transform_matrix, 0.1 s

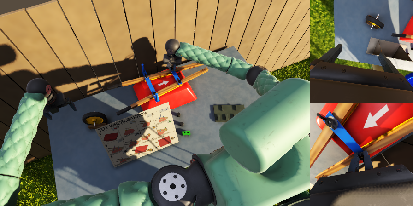R 841 -64 159, 0 1 -100, 40 92 1, 15. L 628 602 403, 0 0 -100, 0 -100 0, 110. Base. Camera -5 283 1303, 49 -11 -87, -35 -93 -8
right matrix: -0.915 0.403 -0.001 0.841 0.403 0.915 0.012 -0.064 0.005 0.010 -1.000 0.159; gripper: 0.015
left matrix: 1.000 0.000 -0.002 0.628 0.000 -1.000 0.000 0.602 -0.002 0.000 -1.000 0.403; gripper: 0.110
base: 0.000 0.000 0.000

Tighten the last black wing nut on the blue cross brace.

right matrix: -0.906 0.423 -0.001 0.841 0.423 0.906 0.001 -0.065 0.001 0.001 -1.000 0.158; gripper: 0.034
left matrix: 1.000 0.000 -0.001 0.628 0.000 -1.000 0.001 0.602 -0.001 -0.001 -1.000 0.403
